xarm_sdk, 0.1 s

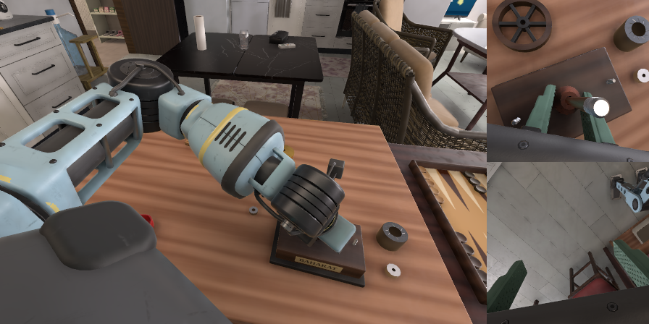R 14 -527 1052, 0 0 -100, 0 100 0, 110. L 489 94 878, 50 -9 -86, -16 -99 1, 32. Base. Head 40 42. Camera 186 53 1295, 57 47 -67, 64 -77 0
right.set_servo_cartesian([13.8, -526.8, 1052.1, -179.9, 0.0, -180.0])
right.set_gripper_position(850)
left.set_servo_cartesian([489.2, 93.6, 877.8, 179.5, -30.5, -8.9])
left.set_gripper_position(250)
base.move(0.0, 0.0, 0.0)
head.move(39.7, 42.0)

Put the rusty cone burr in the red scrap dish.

right.set_servo_cartesian([13.9, -526.7, 1052.2, -179.9, 0.0, -180.0])
left.set_servo_cartesian([489.2, 93.6, 893.8, 179.6, -30.5, -8.9])
left.set_gripper_position(0)
base.move(0.0, 0.1, 0.0)
head.move(39.6, 42.0)
